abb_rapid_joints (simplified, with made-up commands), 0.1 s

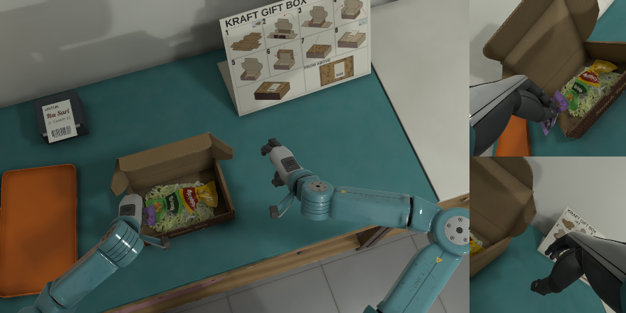R joints 135 60 -115 125 49 -57 84, 596 -220 133, 28 13 -95, 96 -2 28, 62, tips 15 9 125, 21 85 125, 4 85 125. L joints 86 32 -51 116 49 -104 54, 569 127 119, 0 0 -100, -99 14 0, 0, tips 14 -40 125, 21 -54 126, 4 -52 125. Torso joints 136. Base. Camera 180 9 1338, 36 -12 -93, -30 -95 0
T_ROB_R: MoveAbsJ [135.0,60.0,-114.8,125.5,48.9,-57.3,84.0], v10, fine, tool0;
T_ROB_R: g_MoveTo 61.8;
T_ROB_R: Set_thumb [15.0,8.6,124.7];
T_ROB_R: Set_index [21.0,85.4,125.4];
T_ROB_R: Set_middle [3.8,85.4,125.4];
T_ROB_L: MoveAbsJ [85.8,31.6,-50.9,116.1,48.6,-103.7,53.9], v10, fine, tool0;
T_ROB_L: g_MoveTo 0.0;
T_ROB_L: Set_thumb [14.5,-40.2,125.1];
T_ROB_L: Set_index [21.4,-54.1,126.2];
T_ROB_L: Set_middle [4.0,-52.0,125.3];
Set_torso [136.2];
Set_base [0.0,0.0,0.0];

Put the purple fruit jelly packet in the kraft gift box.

T_ROB_R: MoveAbsJ [135.1,60.0,-114.8,125.5,48.9,-57.3,83.9], v10, fine, tool0;
T_ROB_R: g_MoveTo 61.9;
T_ROB_R: Set_thumb [15.0,8.4,124.7];
T_ROB_R: Set_index [20.9,85.6,125.4];
T_ROB_R: Set_middle [3.9,85.1,125.4];
T_ROB_L: MoveAbsJ [88.7,22.8,-56.0,109.0,45.0,-102.9,56.7], v400, fine, tool0;
T_ROB_L: Set_thumb [16.6,-57.3,118.7];
T_ROB_L: Set_index [20.1,-41.6,121.2];
T_ROB_L: Set_middle [4.5,-46.8,122.7];
Set_base [0.1,-0.1,0.0];
